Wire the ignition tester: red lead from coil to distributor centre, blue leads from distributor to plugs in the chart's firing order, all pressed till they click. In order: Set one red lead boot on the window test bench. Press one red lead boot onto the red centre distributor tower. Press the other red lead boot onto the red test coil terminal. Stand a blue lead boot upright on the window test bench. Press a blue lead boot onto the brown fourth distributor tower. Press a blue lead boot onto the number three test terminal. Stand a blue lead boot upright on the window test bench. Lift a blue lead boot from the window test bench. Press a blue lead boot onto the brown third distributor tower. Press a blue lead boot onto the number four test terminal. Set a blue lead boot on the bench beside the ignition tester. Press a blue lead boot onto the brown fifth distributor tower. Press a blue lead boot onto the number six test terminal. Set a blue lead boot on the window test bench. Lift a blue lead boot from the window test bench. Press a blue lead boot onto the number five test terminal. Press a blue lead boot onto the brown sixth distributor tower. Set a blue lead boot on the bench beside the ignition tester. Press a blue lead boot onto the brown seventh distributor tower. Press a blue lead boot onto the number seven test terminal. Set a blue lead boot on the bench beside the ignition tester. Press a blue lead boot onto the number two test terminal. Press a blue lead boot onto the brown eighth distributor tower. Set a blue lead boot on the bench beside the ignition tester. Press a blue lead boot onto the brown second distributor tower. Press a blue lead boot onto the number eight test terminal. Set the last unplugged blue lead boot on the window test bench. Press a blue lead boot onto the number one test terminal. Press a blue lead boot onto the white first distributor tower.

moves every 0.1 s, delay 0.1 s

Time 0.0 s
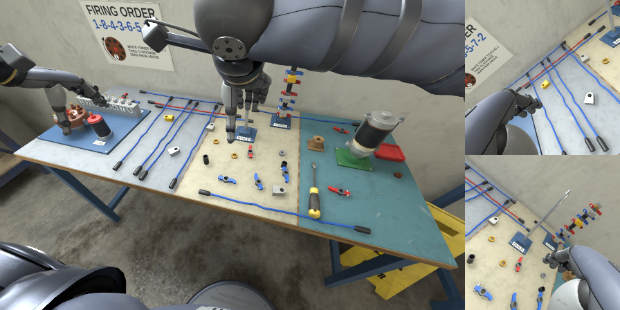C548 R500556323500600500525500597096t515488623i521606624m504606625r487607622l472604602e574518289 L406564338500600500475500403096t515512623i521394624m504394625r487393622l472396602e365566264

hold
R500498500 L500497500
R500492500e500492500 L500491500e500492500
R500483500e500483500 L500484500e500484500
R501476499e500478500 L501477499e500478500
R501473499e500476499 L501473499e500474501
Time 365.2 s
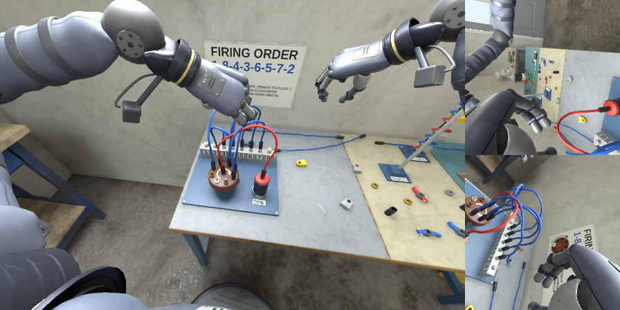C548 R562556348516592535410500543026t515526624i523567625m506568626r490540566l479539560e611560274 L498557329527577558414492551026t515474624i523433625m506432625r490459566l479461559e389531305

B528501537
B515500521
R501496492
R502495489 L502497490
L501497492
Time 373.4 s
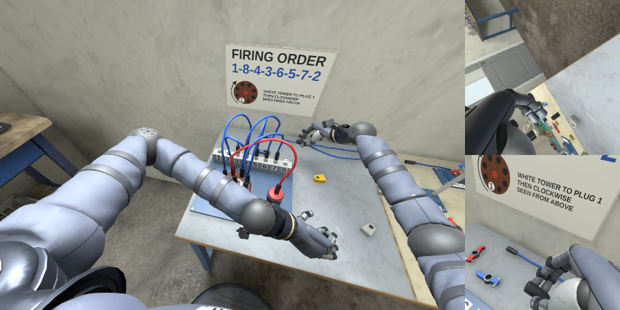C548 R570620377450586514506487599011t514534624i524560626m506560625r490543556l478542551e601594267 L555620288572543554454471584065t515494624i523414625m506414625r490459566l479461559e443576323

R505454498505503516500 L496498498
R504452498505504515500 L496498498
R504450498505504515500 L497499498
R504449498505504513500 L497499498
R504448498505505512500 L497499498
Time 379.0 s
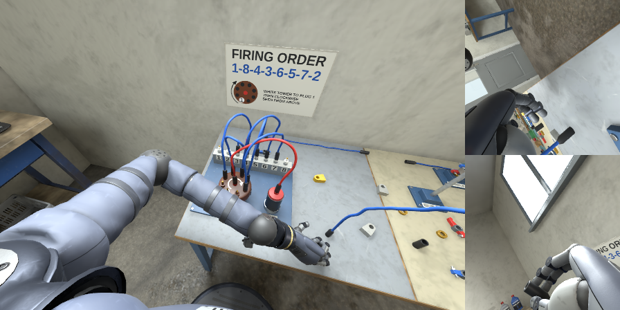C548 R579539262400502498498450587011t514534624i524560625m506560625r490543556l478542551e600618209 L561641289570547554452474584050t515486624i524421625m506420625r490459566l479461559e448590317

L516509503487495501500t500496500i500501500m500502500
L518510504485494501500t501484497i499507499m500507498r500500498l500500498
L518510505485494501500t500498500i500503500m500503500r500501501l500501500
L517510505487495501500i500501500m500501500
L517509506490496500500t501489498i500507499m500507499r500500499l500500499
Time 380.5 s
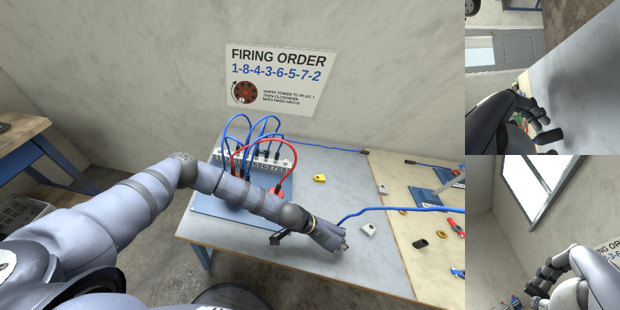C548 R579539262400502498498450587011t514534624i524560625m506560625r490543556l478542551e600618209 L578651296562565545441500581033t515477625i523429626m506429625r490460566l479461559e464589314

Lt500494500i500506500m500505500
Lt500495500i500506500m500505500
Lt500495500i500506500m500505500
Lt500495500i500506500m500505500
Lt500495500i500506500m500505500
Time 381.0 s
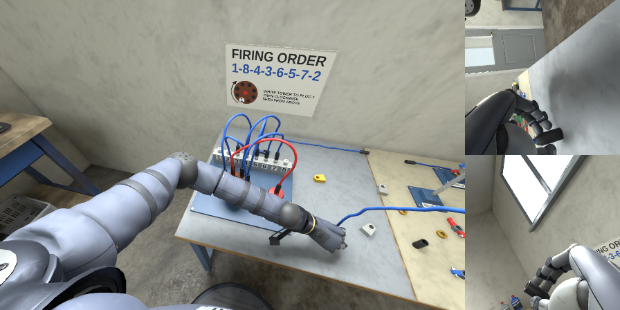C548 R579539262400502498498450587011t514534624i524560625m506560625r490543556l478542551e600618209 L578651296562565545441500581016t515468625i524438626m506437625r490460566l479461559e464589314

Lt500500499i500501499m500505500
Lt500500499i500501499m500505500
Lt500494499i500504499m500501500
Lt501486497i499508499m500502499r500500498l500500499
Lt502480494i498510497m500504497r500500497l500500497
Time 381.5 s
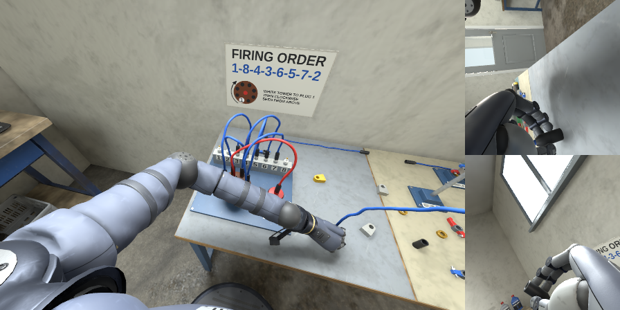C548 R579539262400502498498450587011t514534624i524560625m506560625r490543556l478542551e600618209 L578651296562565545441500581012t515468625i524440626m506441626r490460566l479461559e464589314

Lt502480493i498511496m500507496
Li498512496m499508496r500500497l501499497
Lr500500497l501499498
Ll501499498
Lr500500497l500500498
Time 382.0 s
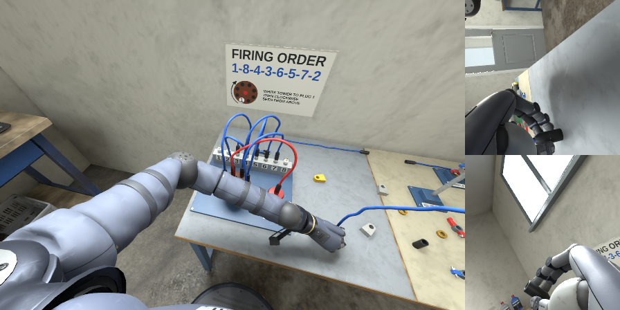C548 R579539262400502498498450587011t514534624i524560625m506560625r490543556l478542551e600618209 L578651296562565545441500581009t514466624i525441626m506441625r490460561l479460555e464589314

hold
Lr500499497l500500498
hold
Rt503522492i498486495
Lr500499498l500499499
hold
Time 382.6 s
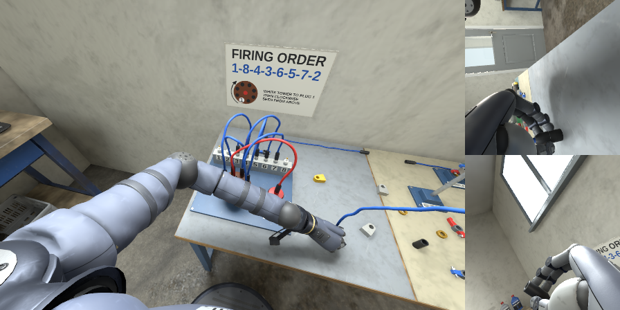C548 R579539262400502498498450587011t514534624i524560625m506560625r490543556l478542551e600618209 L578651296562565545441500581009t514466624i525441626m506441625r490459557l479460552e464589314

hold
Lr499499499l500499499
hold
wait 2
R496502501501499498500 L499495500
R493505502502497496500 L498490500
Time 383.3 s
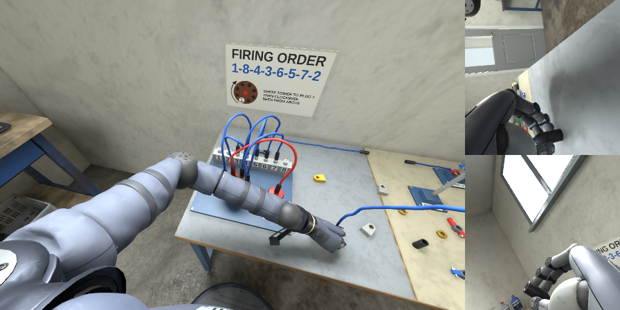C548 R579539263400503498497450586011t514534624i524559625m506560625r490543556l478542551e600618209 L578650296562565545441500581009t514466624i525441626m506441625r490458556l478458551e464588315

R490506502502496495500 L496486500
R488507502503495494500 L493482501500500501500
R484508501505493492500 L490477502499499502500
R483508500507492491500t505523491i497487495 L488474502
R483506499508492492500 L486475502499499501500
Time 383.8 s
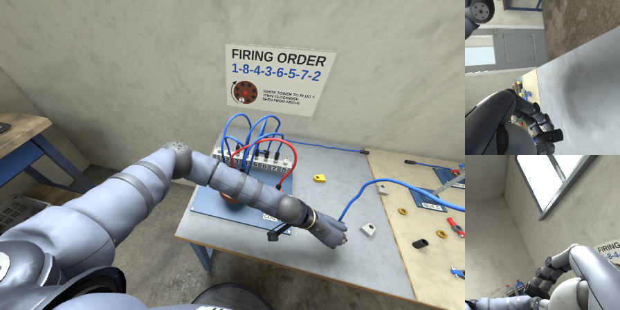C548 R571544263402518486479444580011t514534624i524559625m506560625r490543556l478542551e600618214 L573638297560566544441500580009t514466624i525441626m506441625r490458556l478458551e460581319

R484503497508493494500 L484477502500498502500
R486501495509493495500 L483478502500498502500
R487499494509493496500 L482479502499498502500
R489498493510493498500 L481481503
R489498493510494499500 L480482504499499502500
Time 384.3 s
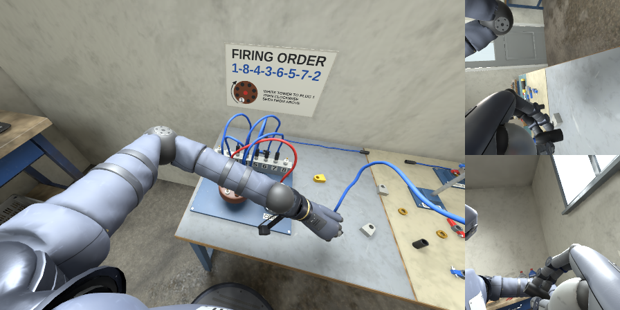C548 R564545260406527478466434567011t514534624i524559625m506560625r490543556l478542551e600618221 L564628298557568546438499579009t514466624i525441626m506441625r490458556l478458551e451573323

R490497492510494499500 L479483504499498502500
R490498491510493499500 L479483504499498502500
R491499491510493500500 L479484504499498502500
R492500492510493500500 L479485504499498502500
R493501492510493499500 L478486504499498502500
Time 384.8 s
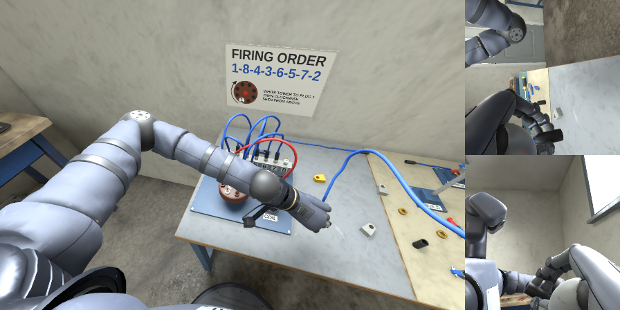C548 R559544255410533472457423546011t514534624i524559625m506560625r490543556l478542551e596619229 L552619300552572546435498576009t514466624i525441626m506441625r490458556l478458551e441564326

R493503491510493499500 L478487505500498502500
R494505491510494499500 L479489505500498502500
R495507491511494499500 L479490506
R496508492511494498500 L479490507500498501500
R496510492511494497500 L479491506500498501500
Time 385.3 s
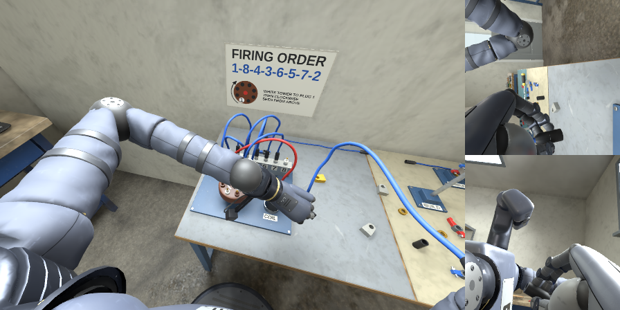C548 R557547251414541470451417527011t514534624i524559625m506560625r490543556l478542551e592621234 L541614303549573548433497574009t514466624i525441626m506441625r490458556l478458551e430557325

R496512492512494497500 L480492506500498501500
R497514492512494497500 L480494507500498501500
R498515493512494497500 L480495507e481484495
R498515494513494497500 L480495508500499501500e480483495
R497514494513495496500e492501508 L479494508500498501500e480487493
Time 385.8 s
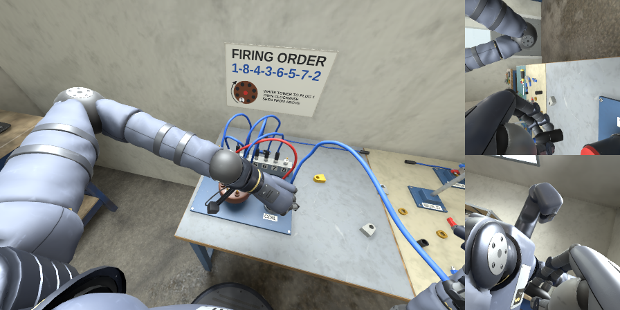C548 R555556247420552471445416502011t514534624i524559625m506559625r490543556l478542551e586623238 L530611307547574549431496572009t514466624i525441626m506441625r490458556l478458551e419550323

R496514495513495495500e495501508 L478495508500498501500
R494512498513496495500e503499505 L477495508500498501500
R492508500514496495500e509495501 L476493510501498501500
R489504502514497493500e516491504 L474493509501498501500
R485499506513497492500e520486511 L472491509500497501500
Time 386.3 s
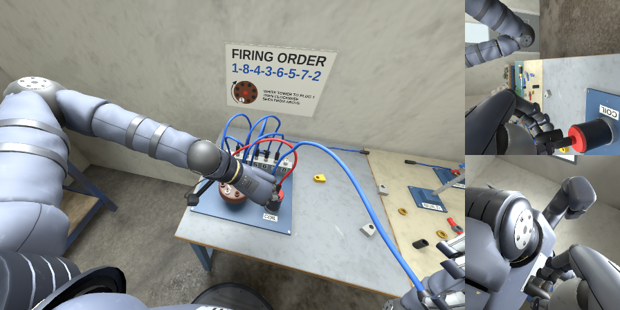C548 R552561246428566480438425478011t514534624i524559625m506559625r490543556l478542551e588621241 L517607312544574551428495569009t514466624i525441626m506441625r490458556l478458551e406542317

R481493510512498491500e518480524 L470489510500497502500
R477488514512500490500 L470488511500498502500
R475484517512501489500t506523491 L470488511500498502500e473487478
R473481519511501488500 L469487511500497502500e469499475
R469480521510502489500 L468486513
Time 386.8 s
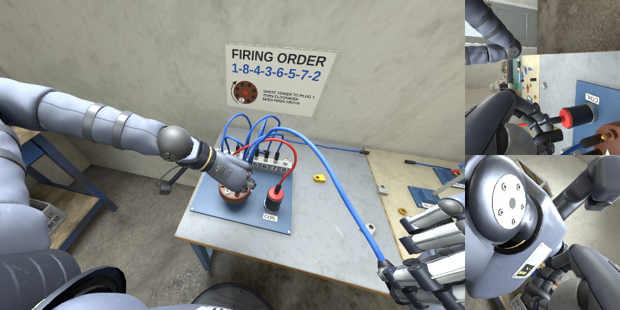C548 R540555255443582495425446462011t515534625i524559625m506559625r490543556l478542551e596605260 L501601318539575553425492566009t514466624i525441626m506441625r490458556l478458551e391534306

R467482522510502489500 L469484515500499501500
R465487524510502490500 L469482518
R463493525511502491500 L469481521501500501500
R461501525512501493500e492473522 L469480526503502500500
R460510525512500494500t504524491m500491496e489483516 L469478529503503499500
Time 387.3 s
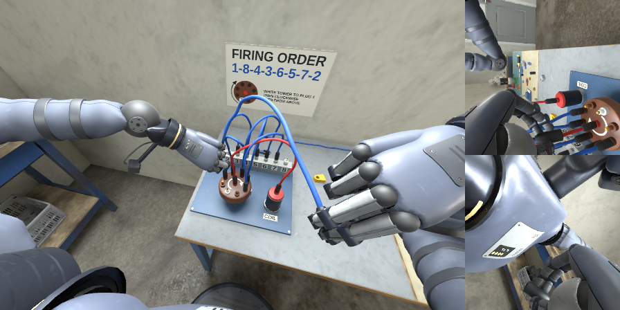C548 R522551268460591514416469455011t515533625i524560625m506559625r490543556l478542551e593585279 L484591329539574555425491566009t514466624i525441626m506441625r490458556l478458551e377540291

R462520524512500496500 L471479530503503499500
R464527523512499498500 L473482531504503499500
R466534521511498500500e494516495 L475487529504502498500
R468539519510498501500e499520489 L476490526503502498500
R472543518510498501500e494528486 L477494521503501499500
